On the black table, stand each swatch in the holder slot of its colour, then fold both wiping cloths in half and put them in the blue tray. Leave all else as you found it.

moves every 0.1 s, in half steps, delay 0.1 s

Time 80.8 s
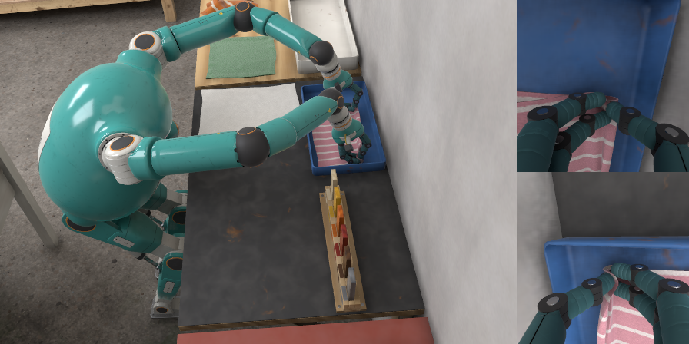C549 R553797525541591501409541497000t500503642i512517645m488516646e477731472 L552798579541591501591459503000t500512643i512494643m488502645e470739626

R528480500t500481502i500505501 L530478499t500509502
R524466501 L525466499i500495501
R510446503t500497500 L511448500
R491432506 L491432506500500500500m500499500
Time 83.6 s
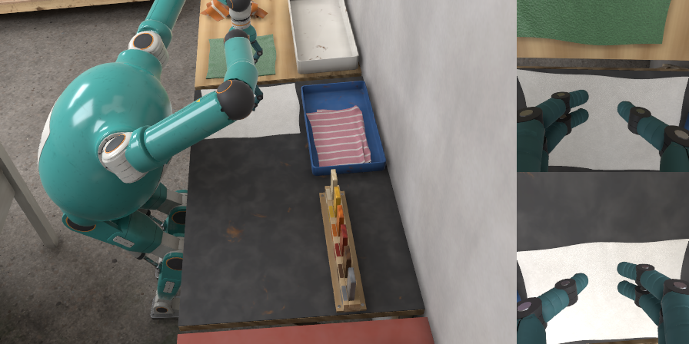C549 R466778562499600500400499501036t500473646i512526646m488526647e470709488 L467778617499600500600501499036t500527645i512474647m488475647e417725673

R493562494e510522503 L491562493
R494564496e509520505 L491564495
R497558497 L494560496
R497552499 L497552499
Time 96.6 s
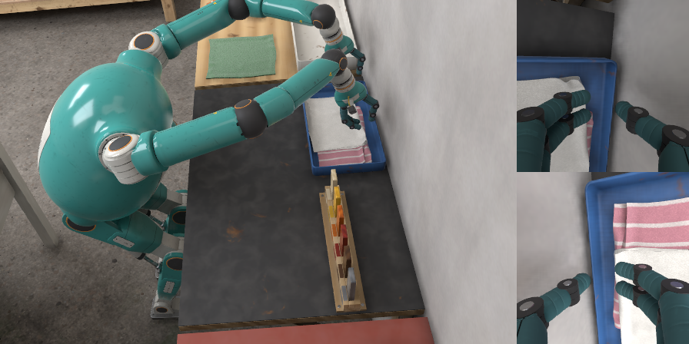C549 R554776542539592501408539497026t500478645i512521647m488521646e476725490 L552776596540592501592460503026t500522645i512479646m488480647e465731635

R410434484498500518500 L411432509498500518500e469454531
R403448482499500520500 L401448511499500520500
R396468481500500517500e478460438 L394466514501500519500
R393484480500500515500e477468436 L392482515500500515500
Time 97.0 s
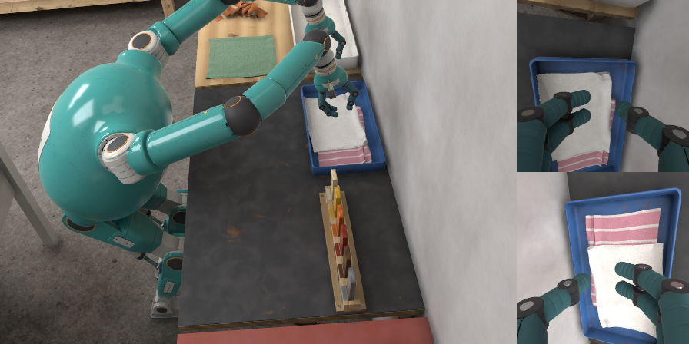C549 R535761539529596500404529497026t500478645i512521647m488521646e472714480 L533762598529596501596471503026t500522645i512479646m488480647e458722643

R402500480500500511500e482480443 L400498513500500511500
R416508483500500506500e484484453 L414506510
R435512487e487492462 L434510507
R453512490e492498475 L451512506
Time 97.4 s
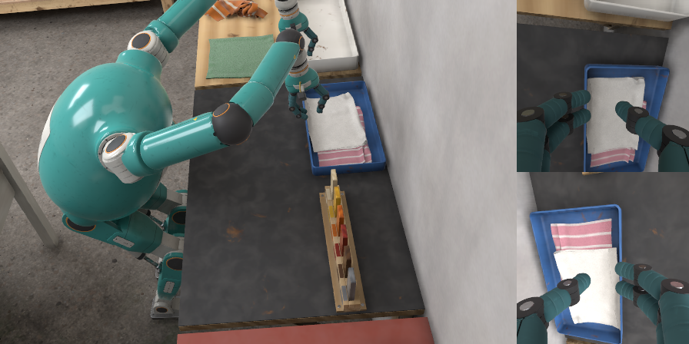C549 R514760534522597500403522497026t500478645i512521647m488521646e468708467 L512760601522597501597478503026t500522645i512479646m488480647e448720653

R475508497e496498489 L474510504
L492504501
R500502500
hold
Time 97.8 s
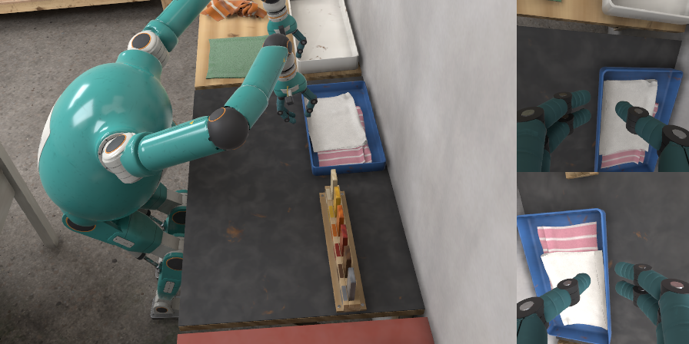C549 R507761533522598500402522497026t500478645i512521647m488521646e466708464 L505761602522598501598478503026t500522645i512479646m488480647e444721657

hold
hold
hold
hold
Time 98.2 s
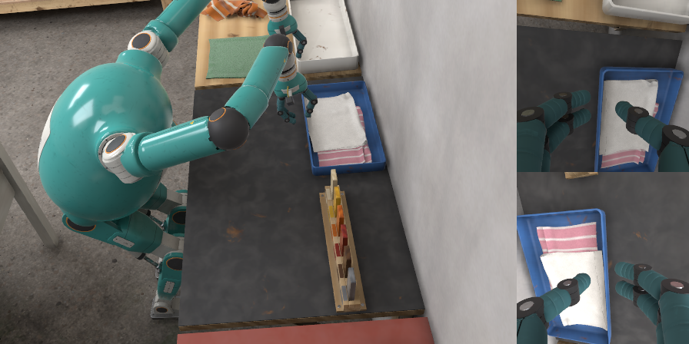C549 R508761533521598500402521497026t500478645i512521647m488521646e466708464 L505761602521598500598479503026t500522645i512479646m488480647e444721657

hold
hold
hold
hold
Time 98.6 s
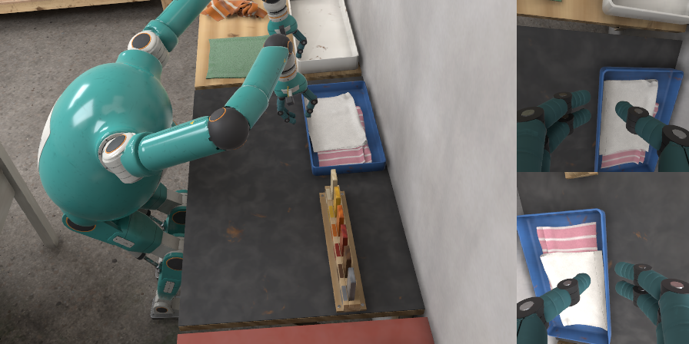C549 R508762533521598500402521497026t500478645i512521647m488521646e466708464 L505761602521598500598479503026t500522645i512479646m488480647e444721657

done
